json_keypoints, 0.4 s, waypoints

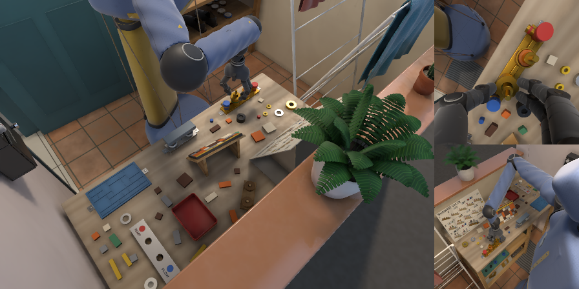R 482 -235 75, 2 0 -100, 100 3 2, 39, tips 0 -32 176, 15 30 178, -15 30 178. Base. Camera 721 -1112 1009, -19 51 -84, 93 36 1
{"arm": {"points": [479.5, -235.3, 194.7, 452.2, -236.0, 74.2, 511.0, -234.0, 75.2], "thumb": [0.0, -31.6, 176.4], "index": [15.2, 29.8, 178.2], "middle": [-15.2, 29.5, 177.9]}, "base": [0.0, 0.0, 0.000]}

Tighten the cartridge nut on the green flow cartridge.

{"arm": {"points": [479.9, -236.3, 201.0, 456.2, -242.1, 80.6, 507.1, -229.0, 81.4], "thumb": [0.0, -26.8, 175.7], "index": [15.2, 27.8, 178.1], "middle": [-15.2, 28.7, 177.5]}}
